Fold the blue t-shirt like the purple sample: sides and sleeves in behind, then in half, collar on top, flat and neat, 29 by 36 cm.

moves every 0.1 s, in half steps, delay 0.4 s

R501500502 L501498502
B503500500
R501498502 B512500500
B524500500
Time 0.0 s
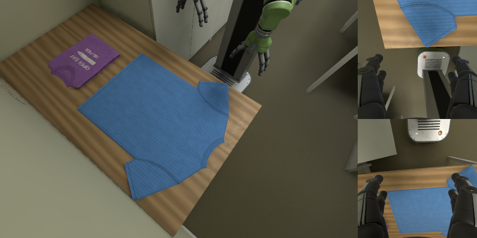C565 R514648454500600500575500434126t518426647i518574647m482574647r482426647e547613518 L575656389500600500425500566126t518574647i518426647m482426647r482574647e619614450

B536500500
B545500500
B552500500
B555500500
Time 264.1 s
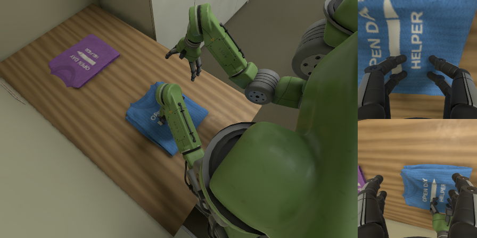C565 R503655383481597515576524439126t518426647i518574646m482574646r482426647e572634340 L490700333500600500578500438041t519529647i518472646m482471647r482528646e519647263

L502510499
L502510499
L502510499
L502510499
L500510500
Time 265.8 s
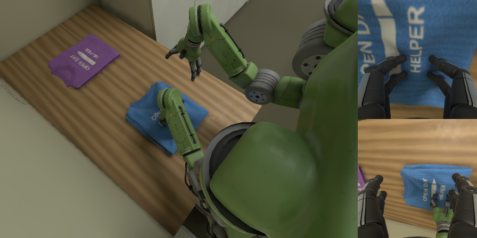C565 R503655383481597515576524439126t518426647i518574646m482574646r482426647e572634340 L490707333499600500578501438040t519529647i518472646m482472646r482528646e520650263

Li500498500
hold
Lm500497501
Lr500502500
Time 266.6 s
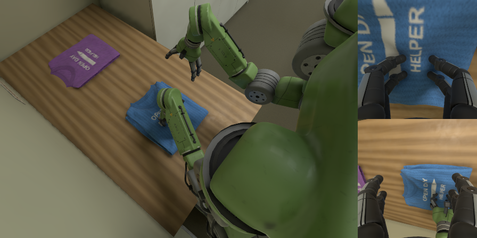C565 R503655383481597515576524439126t518426647i518574646m482574646r482426647e572634340 L490707333500600500578500437042t519529647i518471647m482471646r482529647e520649263

L502468499m500501500r500499500
L500474497
L497484502
L489494508
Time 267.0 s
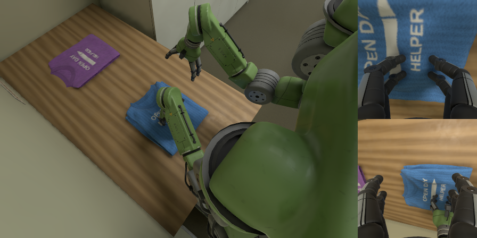C565 R503655383481597515576524439126t518426647i518574646m482574646r482426647e572634340 L490703333500600500578500438042t519529647i518470647m482469647r482530647e520648262

L478498518
L468500528
L457498536
L450498540502500499500
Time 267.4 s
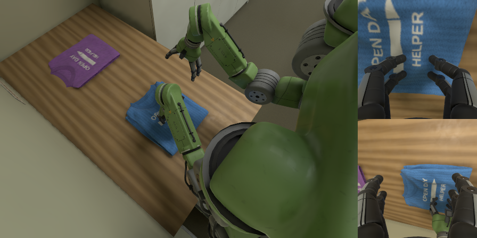C565 R503655383481597515576524439126t518426647i518574646m482574646r482426647e572634340 L489699334500600500578500437042t519529647i518471647m482470647r482529647e519646264

L447498543
L447498543
L450498540
L457498536
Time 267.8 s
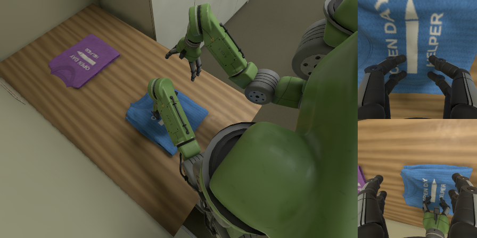C565 R503655383481597515576524439126t518426647i518574646m482574646r482426647e572634340 L480699341501600500578499438042t519529647i518471647m482470647r482529647e514646273

L473498521
L490498507
hold
hold
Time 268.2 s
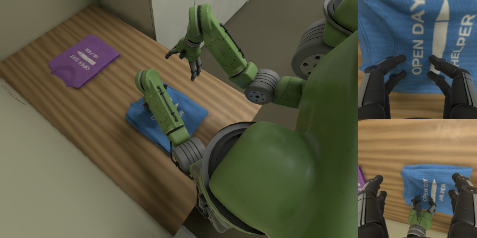C565 R503655383481597515576524439126t518426647i518574646m482574646r482426647e572634340 L469699350501600500578499437042t519529647i518471647m482470647r482529647e507643283

hold
hold
L502502499
L502506499
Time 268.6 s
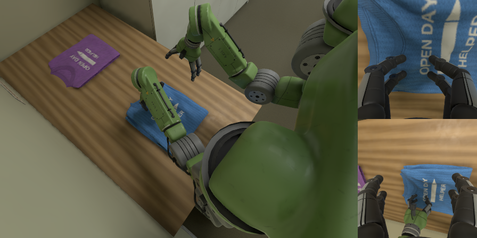C565 R503655383481597515576524439126t518426647i518574646m482574646r482426647e572634340 L468699351501600501578500437042t519529647i518471647m482470647r482529647e506643284

L502510499
L502510499
L500510497
L502510499
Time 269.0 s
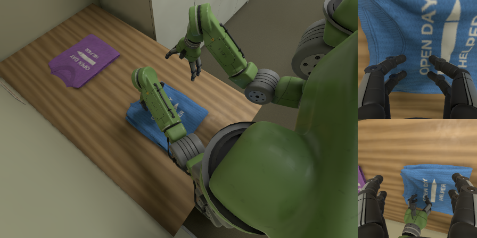C565 R503655383481597515576524439126t518426647i518574646m482574646r482426647e572634340 L468700351501600501578500437042t519529647i518471647m482470647r482529647e506644284

L502510499
L502512499
L500512497
L500510497
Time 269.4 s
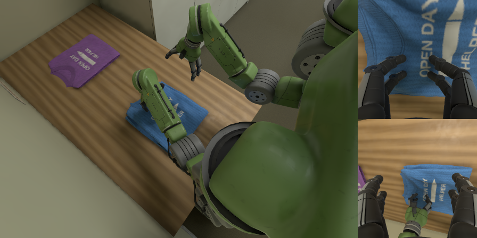C565 R503655383481597515576524439126t518426647i518574646m482574646r482426647e572634340 L468702351501600501578500438042t519529647i518471647m482470647r482529647e506644284

L502510499
L500510500
L502512499
L502512499
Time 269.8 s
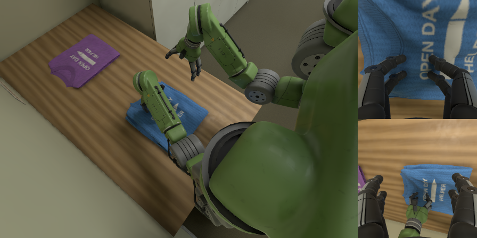C565 R503655383481597515576524439126t518426647i518574646m482574646r482426647e572634340 L468704351501600501578500437042t519529647i518471647m482470647r482529647e506645284

L502512499
L502512499
L500514497
L500514497500500500500
